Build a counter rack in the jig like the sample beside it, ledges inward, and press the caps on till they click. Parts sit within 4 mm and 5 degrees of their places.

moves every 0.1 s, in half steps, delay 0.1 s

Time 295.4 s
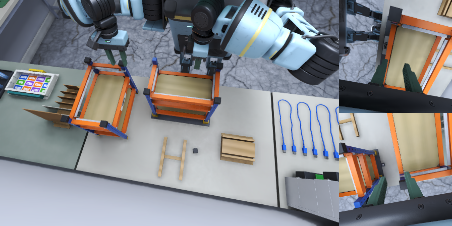C570 R442629352495598481401498513039e393607410 L521630350499600500484500401034e590586316

B508471500
B507475500
B506480500
B504484500
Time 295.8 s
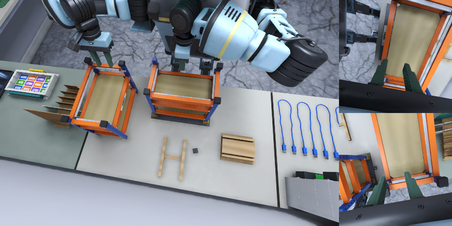C570 R428629351495598481401498513039e380607409 L507630349499600500484500401034e576586315

B503490500
hold
hold
hold
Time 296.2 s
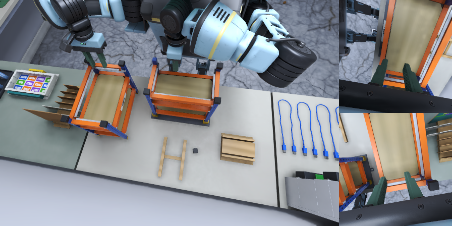C570 R423629350495598481401498513039e375607409 L502630349499600500484500401034e571586315

hold
hold
hold
hold
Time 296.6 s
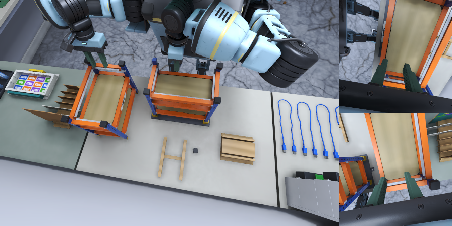C570 R424629350495598481401498513039e375607409 L503630349499600500484500401034e572586315

L503500495500498500503
L510498466500484500500
L519498433500468500500
L528500404500454500500
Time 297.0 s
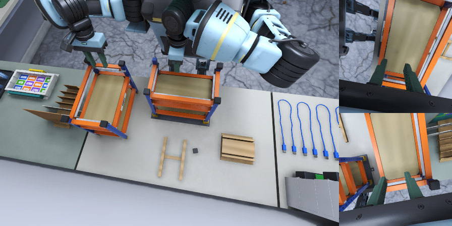C570 R424629351495598481401498513039e375607409 L504630346499600500489500401037e573586315

L534504387500444500500e564506498
L537516381500438500500
L535532383499434498500
L532556392499434498500
